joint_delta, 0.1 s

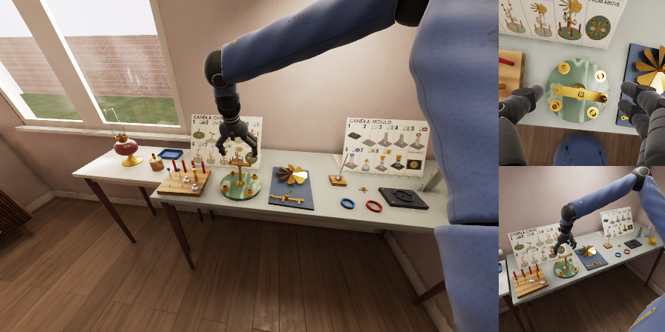R joints 129 18 -119 107 -70 11 -85, 790 -46 1003, 32 -12 -94, -19 -98 6, 114, tips 0 -69 177, 15 67 178, -15 68 178. Torso joints 539. Base. Head -7 34. Camera 144 -15 1373, 82 -10 -57, -12 -99 0

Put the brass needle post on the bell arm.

R502482505476499524450478t500511500i500488500m500487500 B500500500
